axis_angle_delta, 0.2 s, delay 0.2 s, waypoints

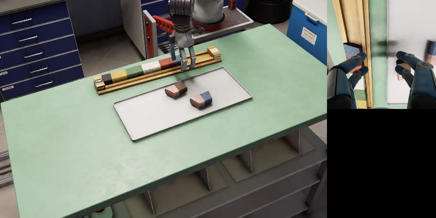R 652 -311 89, -1 0 -100, 100 1 -1, 65, tips 19 -41 146, 18 40 146, -18 40 146, -18 -40 146. Camera 1713 -820 945, -68 26 -69, 40 91 -4

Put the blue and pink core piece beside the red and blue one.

position: 10.6 -0.1 -0.9; rotation: 0.05 -0.15 0.99 2.7; gripper: 6.5; thumb: 0.0 0.0 0.0; index: 0.0 0.0 0.0; middle: 0.0 0.0 0.0; ring: 0.0 -0.1 0.0
